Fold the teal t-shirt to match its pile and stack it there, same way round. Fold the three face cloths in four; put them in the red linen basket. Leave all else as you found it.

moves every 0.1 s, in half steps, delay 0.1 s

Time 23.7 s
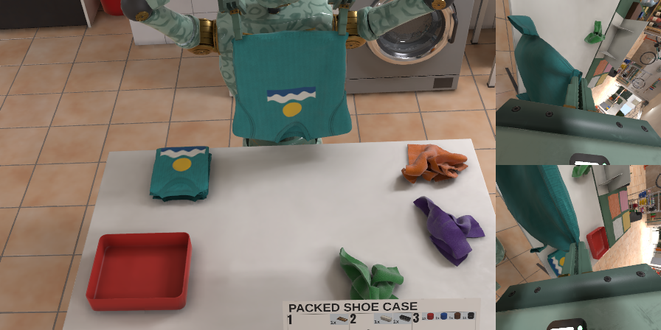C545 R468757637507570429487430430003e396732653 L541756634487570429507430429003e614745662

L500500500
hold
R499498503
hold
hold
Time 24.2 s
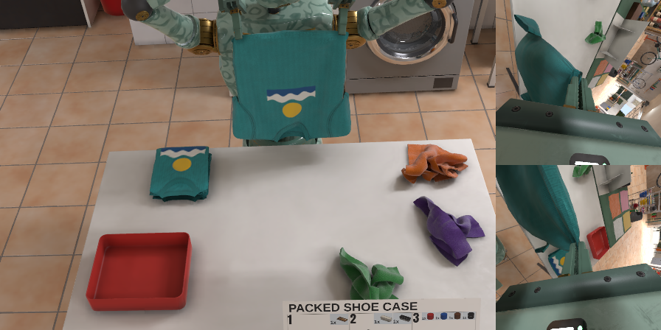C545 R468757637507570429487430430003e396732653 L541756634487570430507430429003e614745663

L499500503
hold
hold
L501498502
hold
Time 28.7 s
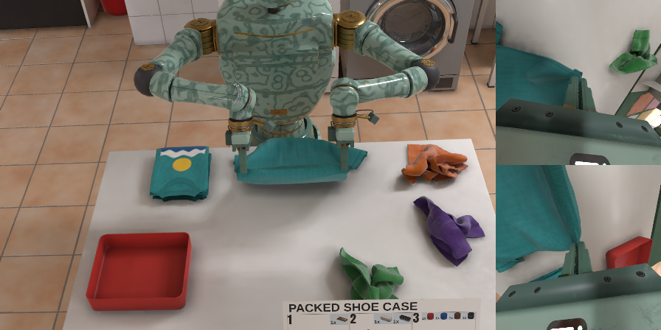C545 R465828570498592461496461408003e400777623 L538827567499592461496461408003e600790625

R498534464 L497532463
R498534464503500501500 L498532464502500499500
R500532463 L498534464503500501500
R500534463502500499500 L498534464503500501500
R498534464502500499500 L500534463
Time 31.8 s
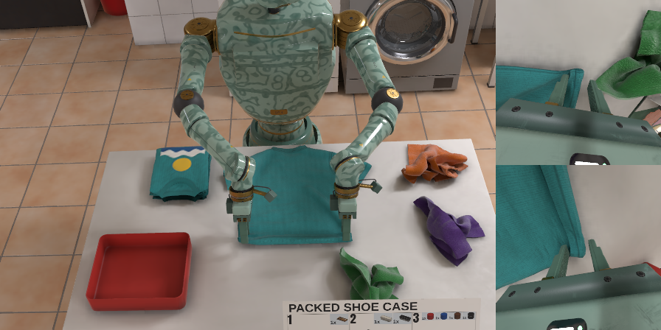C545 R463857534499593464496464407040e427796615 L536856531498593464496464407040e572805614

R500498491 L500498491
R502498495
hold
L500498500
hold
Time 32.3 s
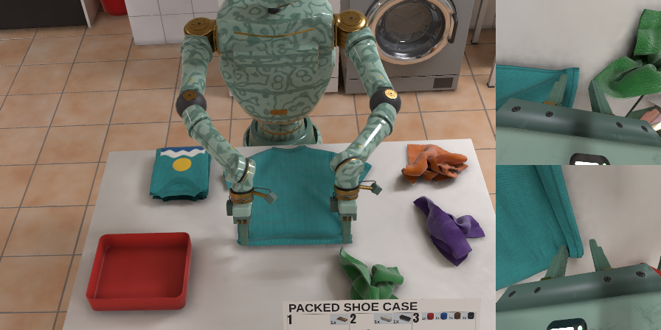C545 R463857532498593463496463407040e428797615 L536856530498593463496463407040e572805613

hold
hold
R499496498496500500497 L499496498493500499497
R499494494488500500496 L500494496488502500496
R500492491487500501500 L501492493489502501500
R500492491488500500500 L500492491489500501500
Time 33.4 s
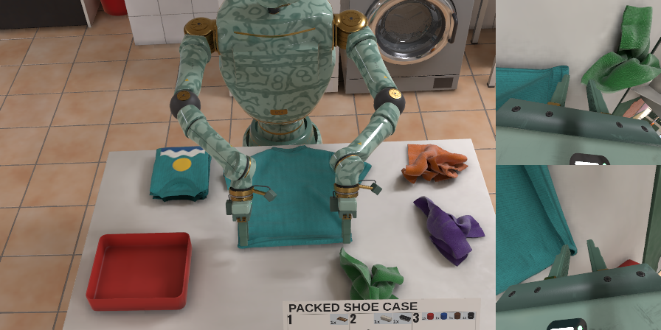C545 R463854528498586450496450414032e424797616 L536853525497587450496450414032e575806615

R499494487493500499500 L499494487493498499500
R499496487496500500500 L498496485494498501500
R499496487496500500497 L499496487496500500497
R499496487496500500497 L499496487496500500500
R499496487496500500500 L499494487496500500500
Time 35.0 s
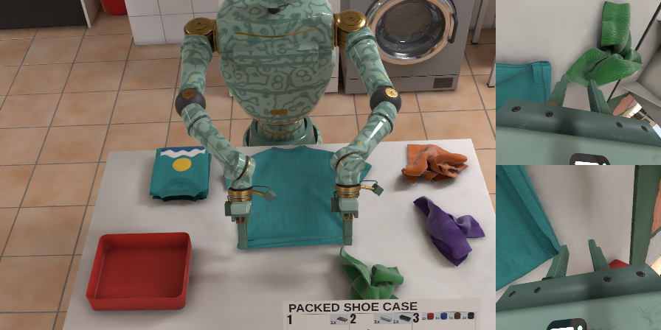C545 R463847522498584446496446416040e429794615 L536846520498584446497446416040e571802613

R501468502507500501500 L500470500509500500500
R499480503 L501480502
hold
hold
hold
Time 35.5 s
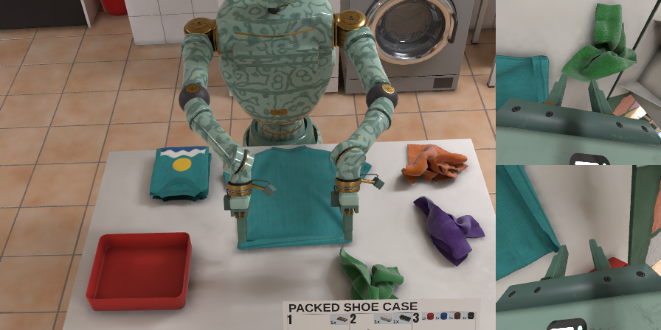C545 R463842522498587450496450413040e432791615 L536841520498587450496450413040e568799612

hold
R501498502
Le496512500
R500496504500498500500 L499496503
R502482520505488504500 L502484524505490504500e512512505
R501468538510478510500 L506468547510476510500
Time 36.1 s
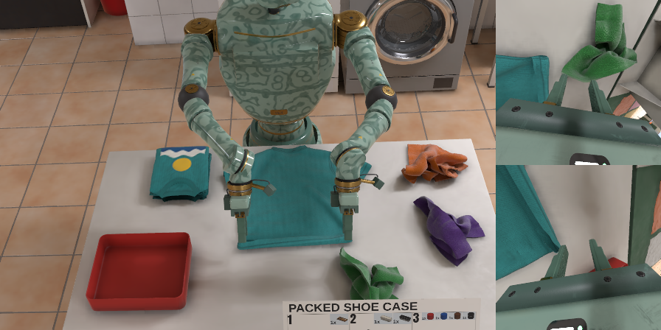C545 R463842523498587450498450413040e431791615 L536841520498587451498451413040e568801612

R503460551513472511500e463474503 L508462560513470511500
R502458552514470513500 L507460561515470510500
R501460550514468513500 L506460559516470512500
R502460552516470512500 L506460559516470512500
R504458553516470512500 L507462561516470512500
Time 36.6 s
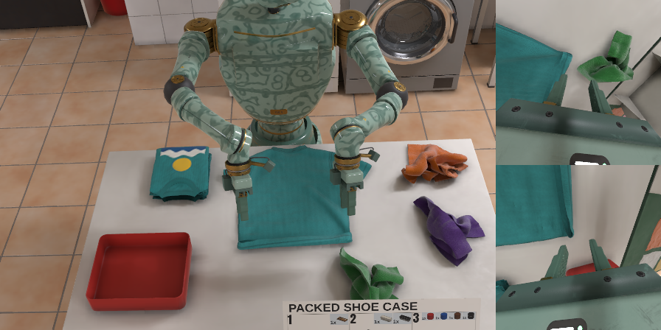C545 R464831536500592461527463411040e422783616 L538831535501592461527462411040e576800614

R503458551514470513500 L505462562516470512500
R502460552514470513500 L505460562516470512500
R500460553516470512500 L505460562516470512500
R499462563514468508500 L506464568515470510500e537456513
R496464574512464505500 L506466575515472506500e539448517
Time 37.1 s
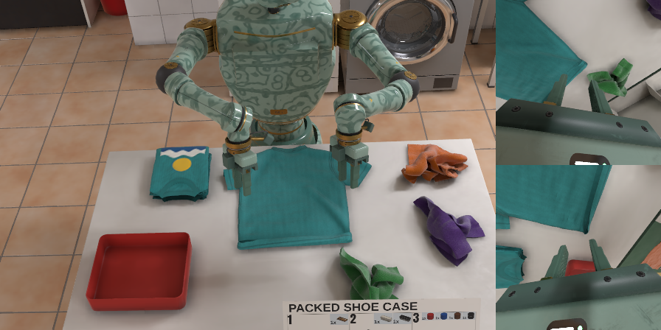C545 R464821550499597474554479419040e417773618 L539821551499596473554478419040e584793616

R494466579512464505500 L506466579515472503500
R495466581512464505500 L506466579515472503500
R495466581511464503500 L508468578513472502500
R495466581513464502500 L508468578513472502500
R495466581514464504500 L506466579515470503500
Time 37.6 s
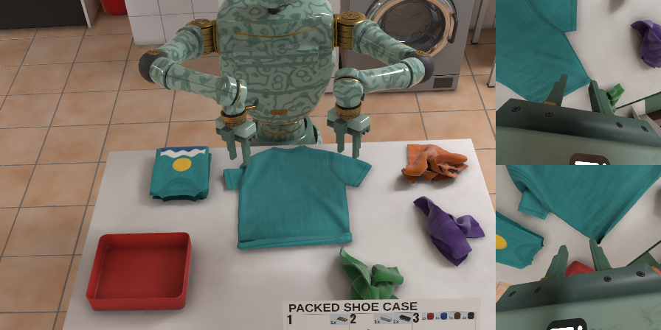C545 R463812571503599484579488440040e406765623 L541812572502599483574487434040e594780621

R494466579512464505500 L505466578515470503500
R494468579512462505500 L505466578515472503500
R495468581514462504500 L504466580513472502500
R493466582514464504500 L506466579513470502500
R493466577511466503500 L504468576514472504500
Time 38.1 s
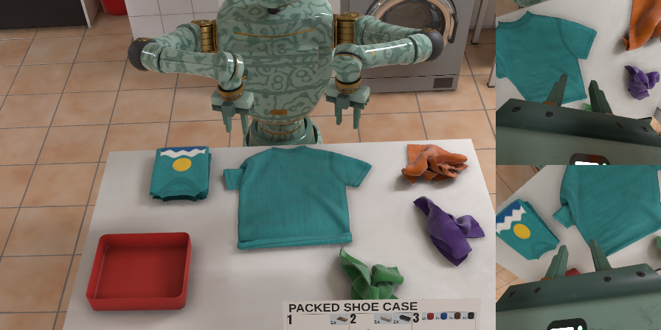C545 R462803592503600496595496469040e399758630 L542803592503600495589495455040e601766629

R495474560508474502500 L503474558513478502500
R497484539506482503500 L503484537509486500500
R499488526505486502500 L501488527505490502500
R500488525505488502500 L500490525505490502500e505478518
R498488529505490502500 L496490530506492499500e494434538
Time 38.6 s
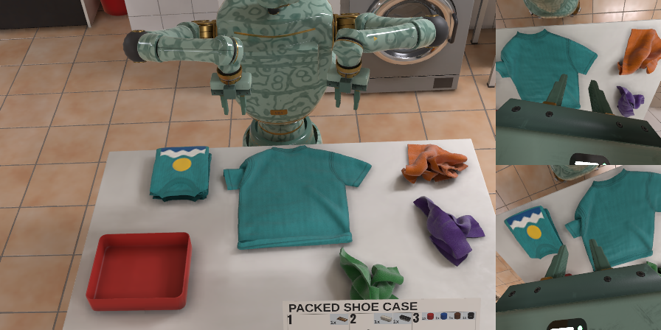C545 R461798605501600503599499489040e396754634 L543798604501600503595500470040e604759636

R497488527503488501500 L500490528504492500500e482390570
R496492518503492501500 L505490513499492503500e485412566
L508494502e494462533
L504500500500498500500e498492508
R502500499500500500500
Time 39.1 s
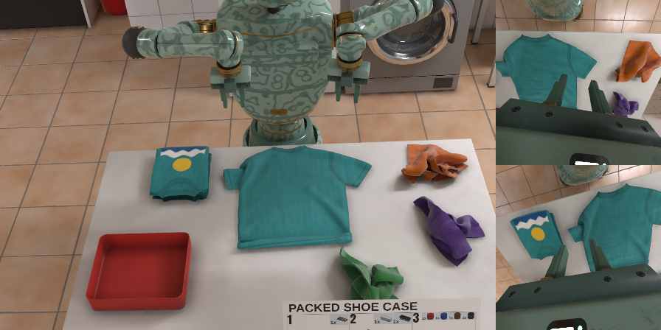C545 R461796609500600505600500495040e395752635 L544796608500600504597501475040e602741648

L498498501
R499498503 B501501500
B504504500
B509507500
B513510500
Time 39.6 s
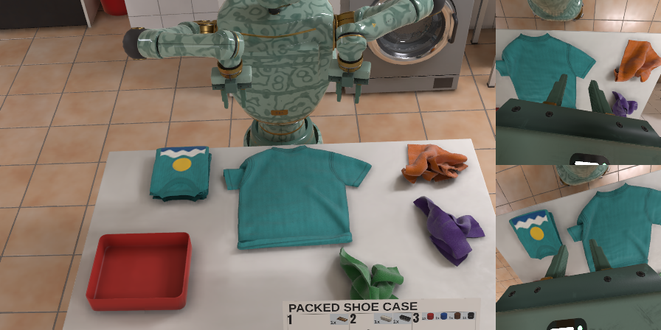C545 R462796608500600505600500496040e396752634 L544796607500600504597501476040e603741647

B516513500
B518516500
B520518500
B522518500
B522518500
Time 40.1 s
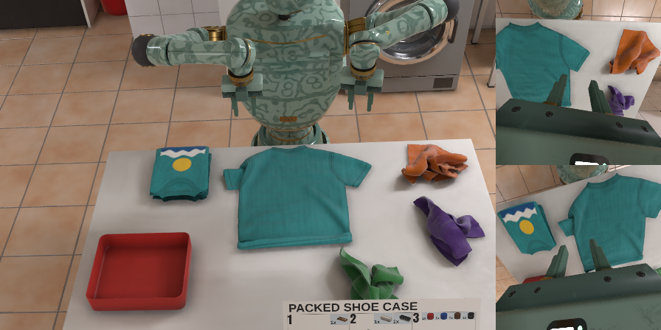C545 R470796598500600505600500496040e403752625 L552796597500600504597501476040e610741638

B522518500
B520517500
B518516500
B516514500
B513510500
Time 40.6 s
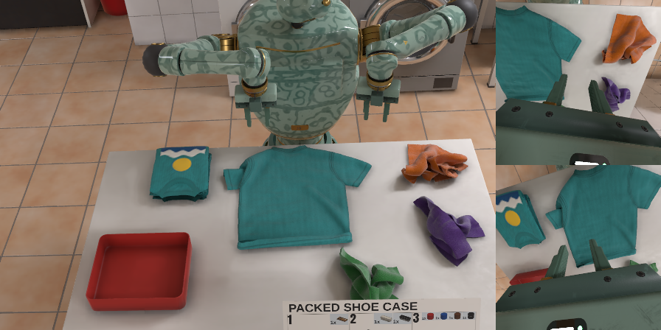C545 R479796586500600505600500496040e412752613 L561796586500600504597501476040e619741626

B509507500
hold
hold
hold
hold
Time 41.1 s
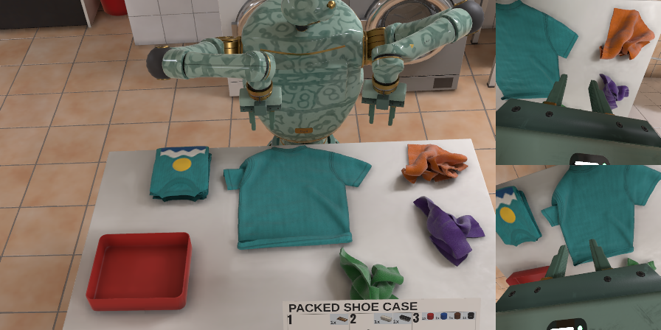C545 R481796583500600505600500496040e415752609 L563796583500600504597501476040e622741622

hold
R498516485500516500497 L487516485500514500497e495520471
R495534471498532501500 L470534471498528501500e487534448
R492542461498536501500 L465542462498532501500e479532447
R493540460497536499496 L466540464498532501495
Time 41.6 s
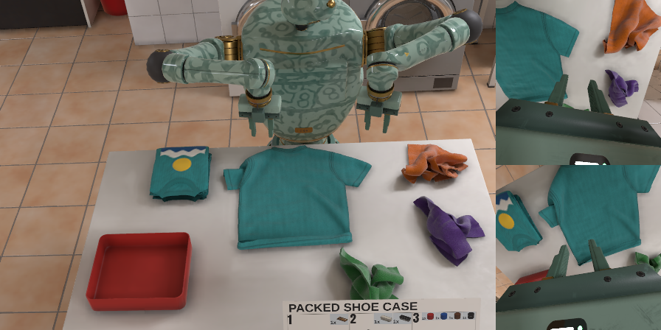C545 R480801579500600505598501480037e415755608 L559801578501600504593501463037e620745617

R494540464497536499500 L467540466497532502500
R494540464497536499497 L467540466497532502500
R495540464497536499500 L466540464497532499500
R494540464498538501500 L466540464497530499495
R494540464498536501500 L464540465497530502500
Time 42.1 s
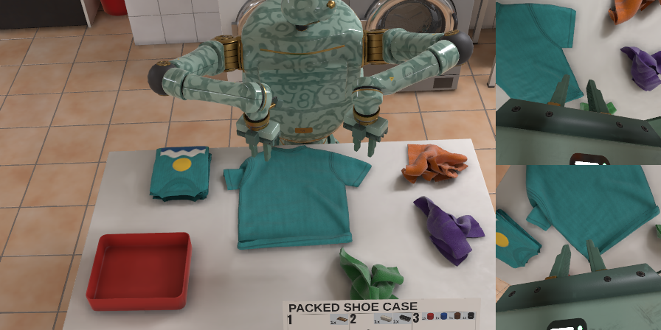C545 R478812569502600503586500448030e415762604 L550812568502600503577500437027e612753604

R494540464497536499495 L467540466497532502500
R493540463497536499500 L467540466497532502500
R493538463497536499500 L466540464497532502495
R495538464497536499500 L466540464498532501500
R494540464498536501495 L466538464498532501500
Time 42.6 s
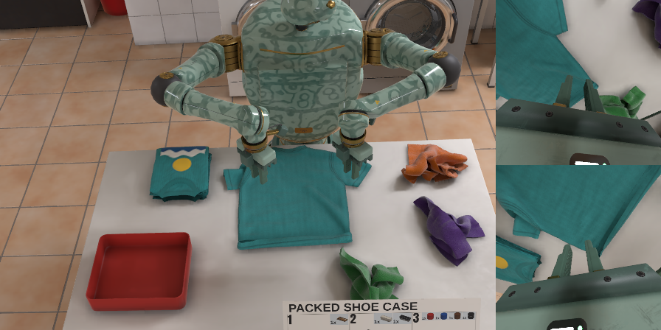C545 R476824558502600501563499422025e416769601 L541824558502600500555500417022e604763595

R493540463498536501500 L466540464496532500500
R494540464497536499500 L466540464496532500496
R494540464496536500500 L466540464497532502500
R494540464498536501495 L466538464497532502497
R494540464498536501500 L466538464497530502500
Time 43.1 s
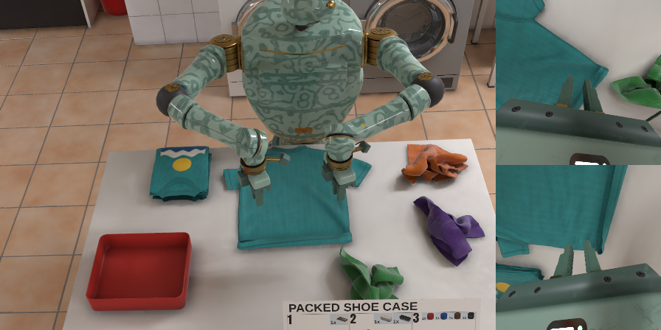C545 R474835548501600499532498405015e419777598 L531835549501600499527498404015e593774588

R494540464497536499500 L466538464497530499500
R494538464497536499500 L466540464497532499500
R495536466498534501500 L467536466497530502500
R495522480498522501500 L481522479497518502500
R499506494498508501497 L494506494497506499497
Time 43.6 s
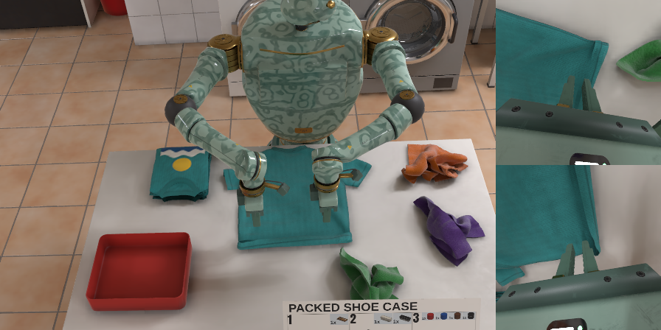C545 R472846539500600498500498400015e424784595 L522846539500600498500498400015e581785584

R499498503497500499497
R501498502 L501496502498500501500
R500498500
hold
hold
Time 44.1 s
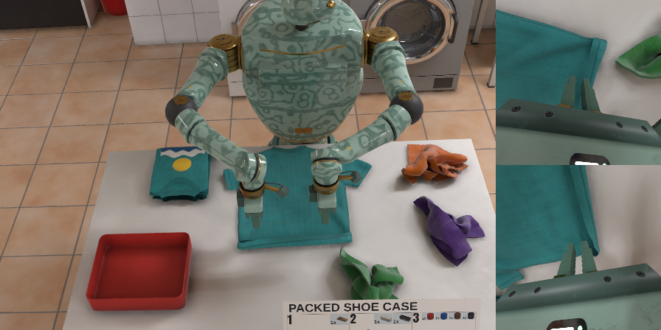C545 R472846538500600496499496400012e424785594 L522846539500600496499496400012e580786584

hold
hold
R501522502 L506522503
R499544503 L512546505
R499554503 L515554506
R499552503 L515550506
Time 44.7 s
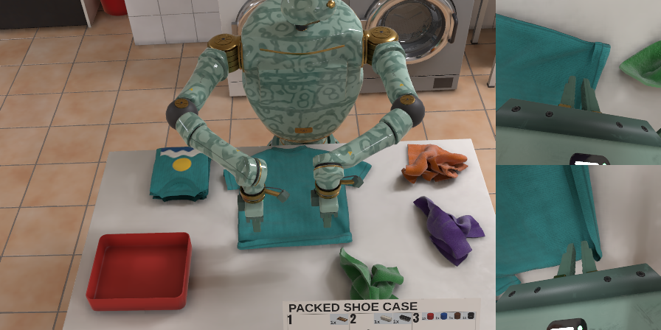C545 R472852538500600496499496400012e424788594 L524853539500600496499496400012e581789584

R502538503 L507534505
R501522502 L504520502
R501514502 L501512502
R500512500 L500510500
R500508500 L500506500
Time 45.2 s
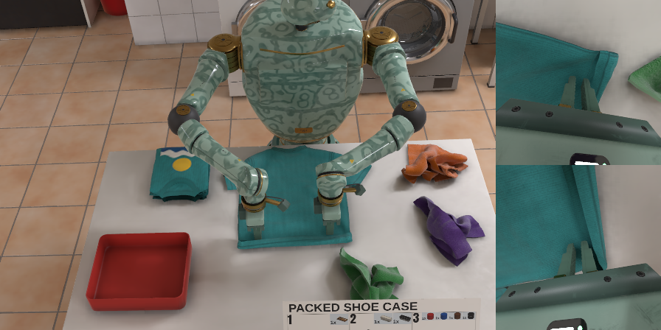C545 R472861539500600496499496400012e425793594 L525860540500600496499496400012e583794585

hold
hold
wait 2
R499502498500500500509 L501504497500500500509
R499502494500500500517 L501504493500500500516
R500502491 L500504491
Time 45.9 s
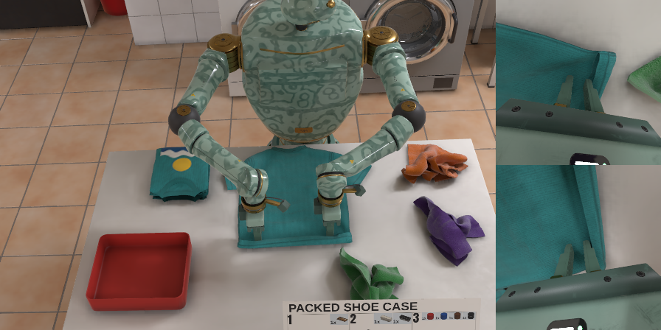C545 R472861538500600496499496400028e425793594 L525860539500600496499496400028e582794585

R500502491501500502507 L500504491500500500508
R500502491 L500504491
R500502491500500500508 L501504493500500500508
R501502490 L500504491
R501502490500500500508 L500504491500500500508
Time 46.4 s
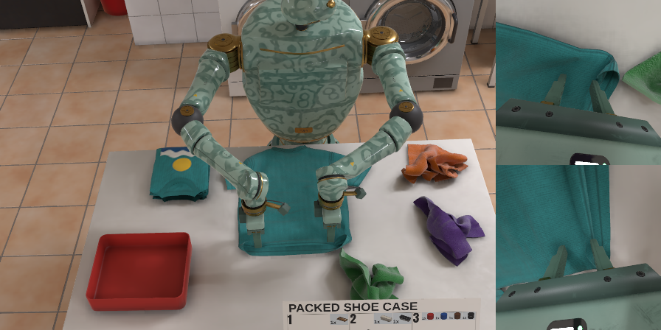C545 R472861536500600497499497400044e427793593 L525860537500600497499497400044e581795585

R500502491 L500504491
R501502493500500500508 L500504491499500498507
R500502491 L501504490
R500502491497500499508 L500504491498500501508
R501502490 L500504488498500501500
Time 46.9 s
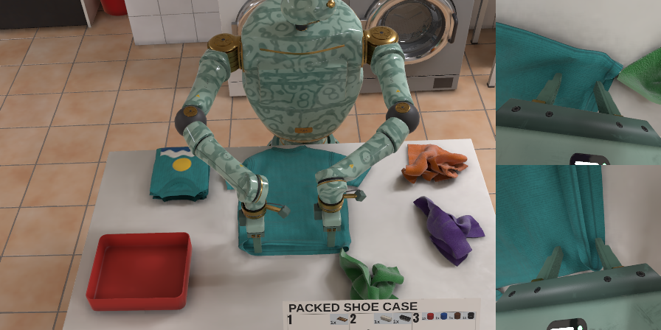C545 R472861533500600497499497400068e430793593 L525860535500600497499497400067e578795584

R501502490500500500507 L500504491498500501508
R500502491 L500504491
R500502491498500501508 L500504491499500498508
R500502491 L501504490
R500502491 L500504491
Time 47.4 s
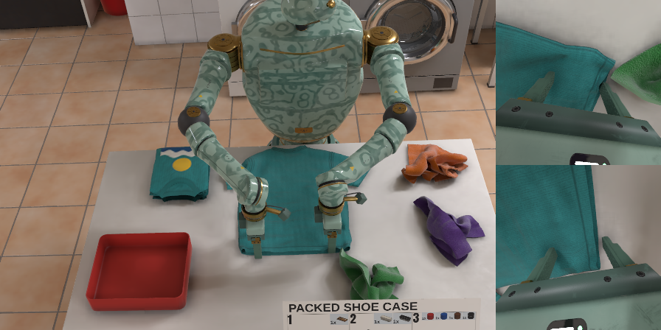C545 R472861531500600497499497400084e432793592 L525860532500600497499497400084e576796584

L501502493
hold
hold
hold
R501462506499504498487 L502466499491496500486
R505428518499510498483 L503434501487490501483
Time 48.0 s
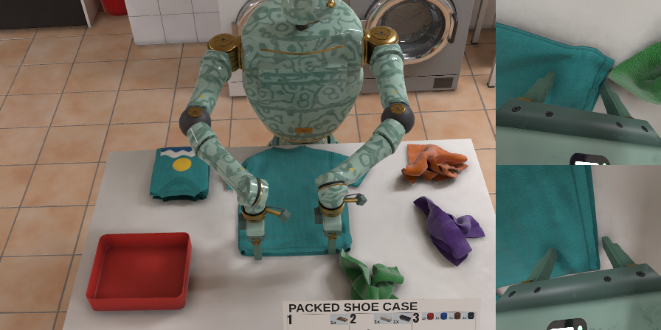C545 R472861530500600497499497400084e433793592 L525860531500600497499497400084e575796584

R516428541500520500500 L507438501488482502500e531454501
R529452564500528500497 L512466500493472504497
R534464568502532499500e473490509 L517480497494468506500
R535466570504532500497 L517482497494468506496
R536464572503532501500 L517480497494468506500
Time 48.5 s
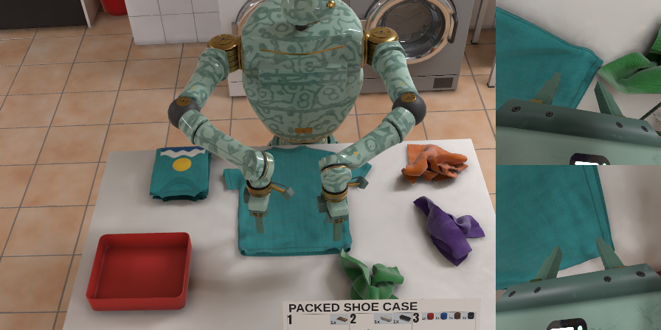C545 R479845544500600497476497403061e425785594 L528848531499599487522488403060e584786585

R536464572502534499496 L515480498494468506497
R536466572503534498500 L515480498494468506500
R536466572503532498497 L515480498494468506497
R536466572503532501500 L518480499494468506500
R536464572503534501497 L516480500494468506496
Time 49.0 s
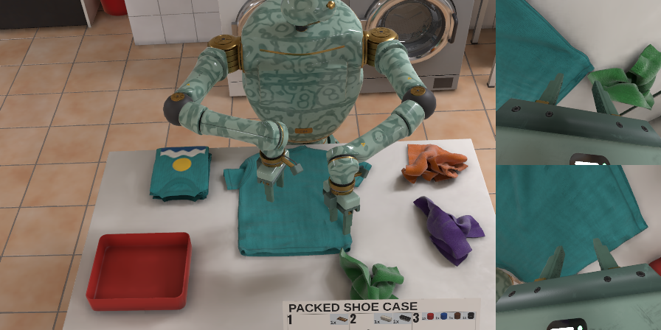C545 R489836563500600498447498415054e424782595 L533843530499598481551484415054e590782586

R537464573503534498500 L517480497494468506500
R540470571503532498496 L515482498494468506497
R557486560503532501500 L510488501495468507500
R574502550503534501497 L503496501496468509497
R583510545502536499500e572526480 L500500500496468509500
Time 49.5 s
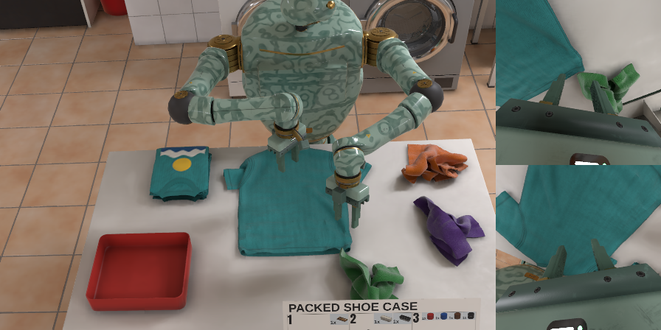C545 R502829580499600500424499435044e433782592 L536838529499597475575484436044e594778587

R583510545499534498497e578528483 L500500500496468509496
R581512546500534500500 L499498503496468509500
R583512545502534499496 L501500502496468509497
R583510545502534499500 L500498500497468511500
R581510546500534500497 L500498500497466511497
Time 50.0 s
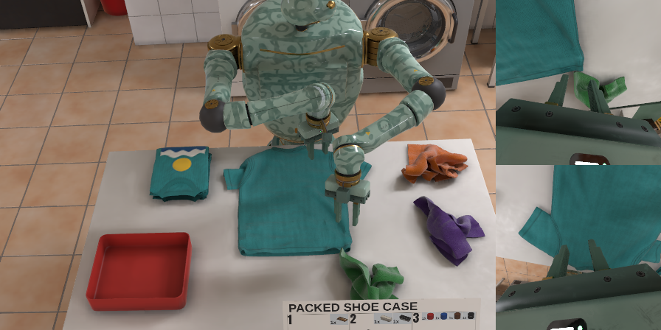C545 R522832591500600500408500461037e451787589 L536839529499596471591489460037e594777587

R581510546500534500500 L501498502496466509500e502488503
R581510546499534498497 L499500503496468509496
R581512546499534498500 L499500503496468509500
R576510542499532498500 L501498502496470509500
R547506526499520498500 L500498500497482506500
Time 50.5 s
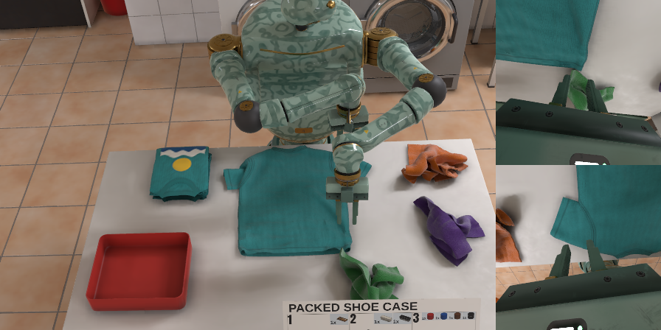C545 R545835603499600500400499492031e475791592 L536839529500595467600497491030e595775588

R515502510
L498500501
hold
R500502500 L501502502502500499500
R506526499e505526504 L500522500513500499500
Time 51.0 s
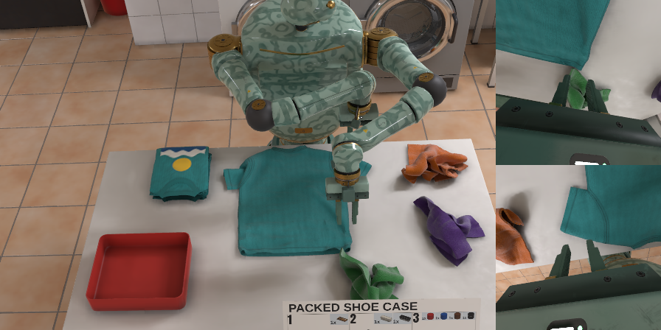C545 R551836606500600500400500501031e481792594 L536839529500594466600500499030e595774588

R513552495 L496546498525500500500
R517564493 L495556496528500500500
R516564496500500500500 L497556495530500499500
R517562497 L495554496530500499500
R514558497 L496550498528500500500
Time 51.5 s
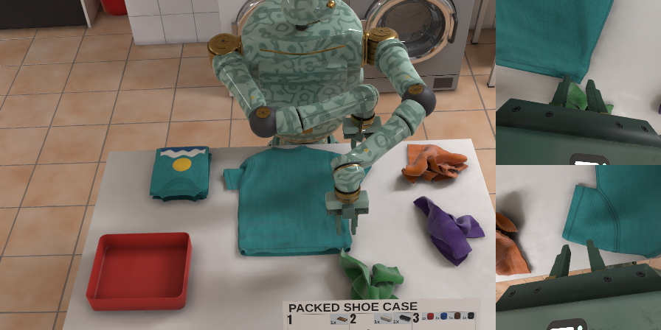C545 R554849605500600500400500501031e483801596 L536850528500599487600500499030e586783585

R508544498 L497538499516500500500
R504526500 L498522501
R501518502e499504498 L499514503500500500500
R498516501e498498497 L501514502
R499510498
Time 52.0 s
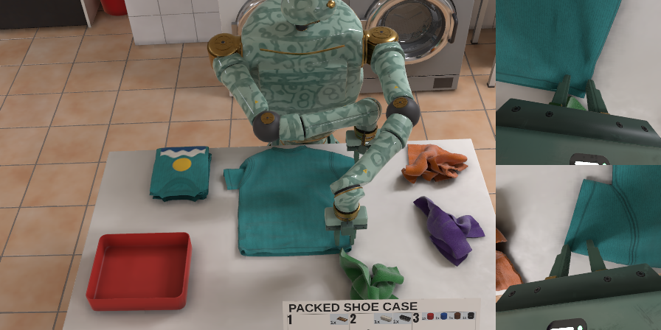C545 R557860604500600500400500501031e485806597 L535860528500600500600500499030e578791584

hold
L502504499
hold
R500502500500500500493 L500504500500500500494
R498502501
R496502500500500500493 L498504501499500498496
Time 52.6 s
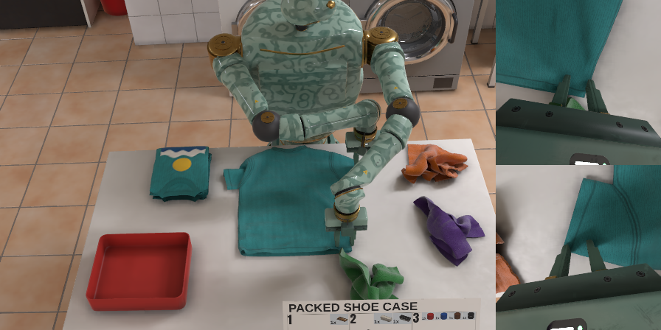C545 R556861604500600500400500501024e484806597 L535860528500600500600500499024e578791584

R496502500 L497504499
R496502500502500499497 L496504500500500500495
R495502498 L496504500
R495502498500500500495 L496506500500500500496
R496502500
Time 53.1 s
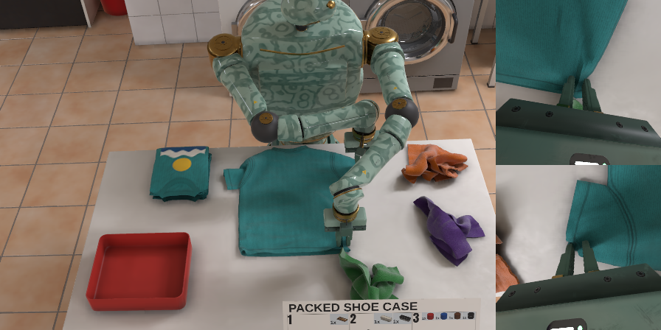C545 R556861604500600500400500501016e483806597 L534860528500600500600500499015e577791584

R496502500500500500497 L496506500500500500497
R493502499 L494506501
R493502499500500500497 L494506501499500498497
hold
R496502500 L496506500
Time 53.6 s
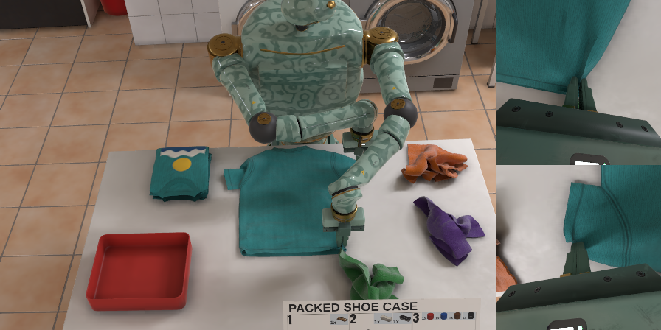C545 R554861604500600500400500501000e482806596 L533860528500600500600500499004e576791584

R496502500 L494506501
R495502498 L494506501
R496502500 L497506502500500500490
L498506501
hold
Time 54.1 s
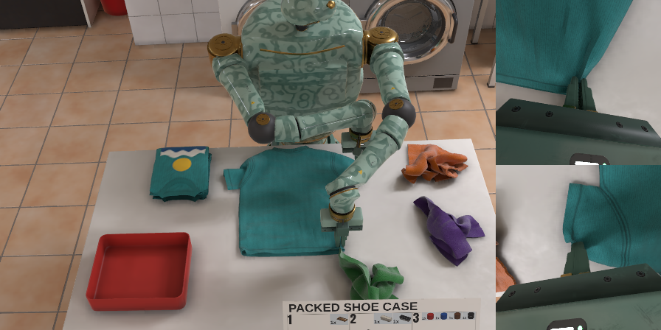C545 R553861604500600500400500501000e481806596 L532860528500600500600500499004e575791584

hold
R498482501
R497466499501500502523
R497470495
R495484491500500500530
R493490488
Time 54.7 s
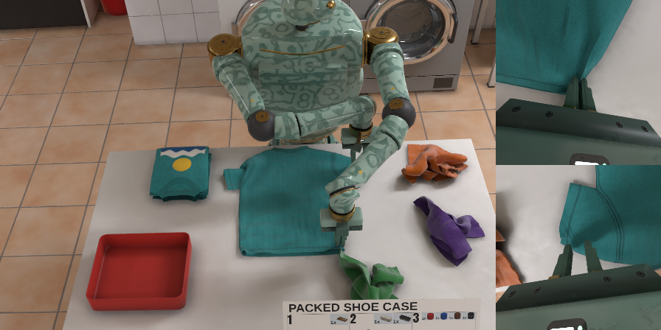C545 R553856604500600500400500501023e481803595 L532860528500600500600500499004e575791584

R496492489
R498494492
hold
hold
hold
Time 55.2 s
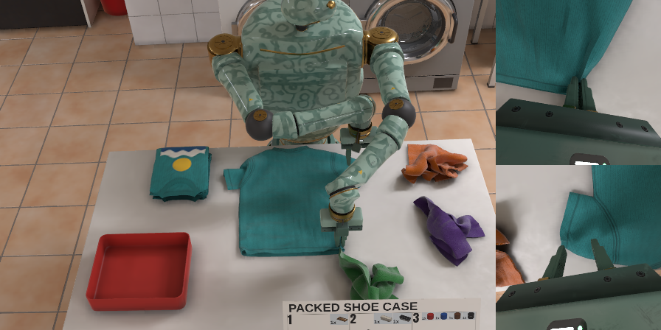C545 R552854601500600500400500501046e480802594 L532860528500600500600500499004e575791584

R496510500
R493518499
R492522498
R492520498
R495516498
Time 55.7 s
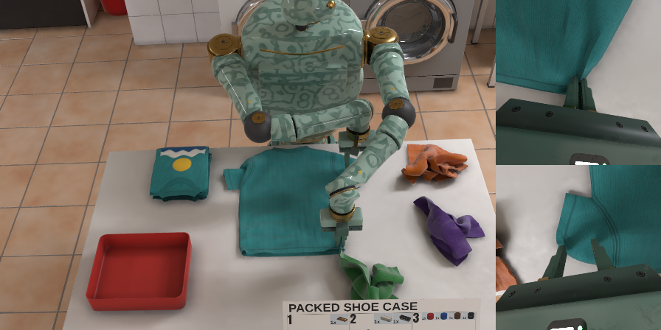C545 R551858601500600500400500501046e479804594 L532860528500600500600500499004e575791584

R497512499
R500510500
R500510500
hold
R500504500500500500495
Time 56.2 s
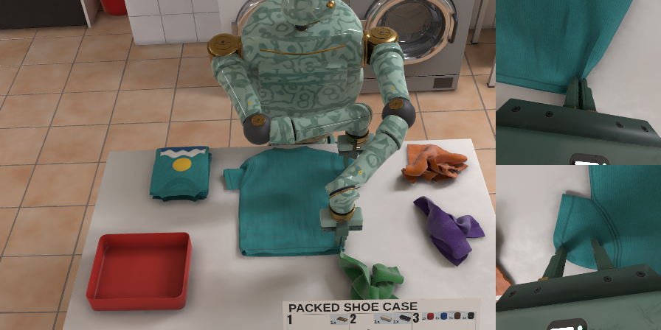C545 R550861601500600500400500501046e478806595 L532860528500600500600500499004e575791584

R497504499
R497504499500500500496
R497504499
R497504499500500500496
R496504500
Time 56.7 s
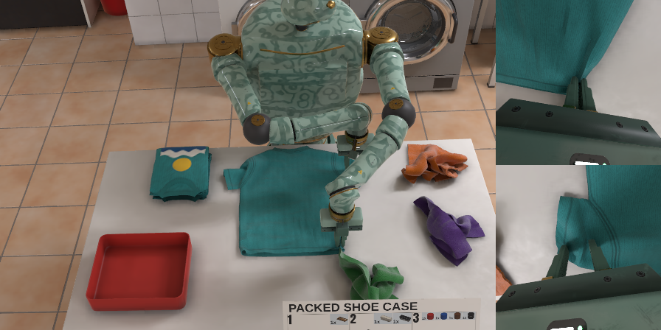C545 R550861601500600500400500501034e478806594 L532860528500600500600500499004e575791584

R496504500500500500496
hold
R497504499500500500496
R496504500
R496504500500500500496
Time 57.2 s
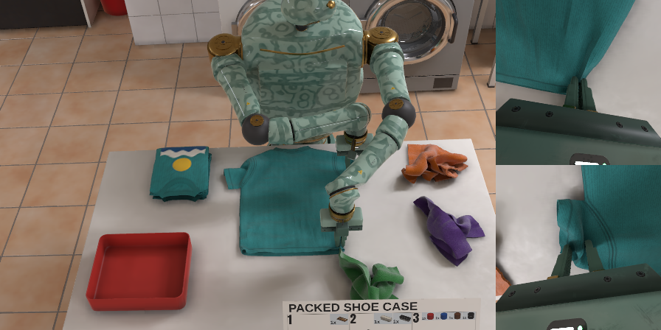C545 R549861601500600500400500501026e477806594 L532860528500600500600500499004e575791584

hold
R497504499501502502496
R495504498
R496504500500500500496
R496504500
